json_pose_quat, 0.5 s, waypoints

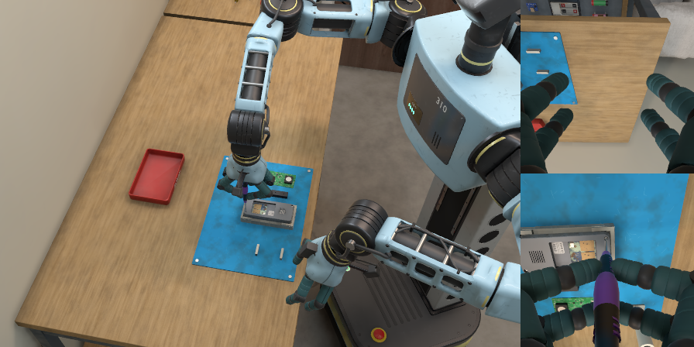R 494 -63 76, 1 -2 -100, 86 -51 2, 3, tips 19 -10 108, 19 9 108, -19 5 106, -19 -5 106. L 474 231 174, 31 -17 -94, 48 88 0, 65, tips 19 41 131, 19 -41 131, -19 -41 131, -19 41 131. Base. Camera 707 680 1135, -19 -59 -79, -95 31 0
{"right": {"position": [0.494, -0.063, 0.076], "rotation": [0.009, 0.870, 0.493, 0.000], "gripper": 0.003, "thumb": [0.019, -0.010, 0.108], "index": [0.019, 0.009, 0.108], "middle": [-0.019, 0.005, 0.106], "ring": [-0.019, -0.005, 0.106]}, "left": {"position": [0.474, 0.231, 0.174], "rotation": [0.174, 0.243, 0.953, -0.045], "gripper": 0.065, "thumb": [0.019, 0.041, 0.131], "index": [0.019, -0.041, 0.131], "middle": [-0.019, -0.041, 0.131], "ring": [-0.019, 0.041, 0.131]}, "base": [0.000, 0.000, 0.000]}

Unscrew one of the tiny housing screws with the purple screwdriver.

{"right": {"position": [0.516, -0.062, 0.074], "rotation": [0.005, 0.427, 0.904, 0.005], "gripper": 0.000, "thumb": [0.019, 0.000, 0.101], "index": [0.020, -0.008, 0.092], "middle": [-0.019, -0.008, 0.094], "ring": [-0.019, 0.009, 0.094]}, "left": {"position": [0.475, 0.231, 0.173], "gripper": 0.066}}
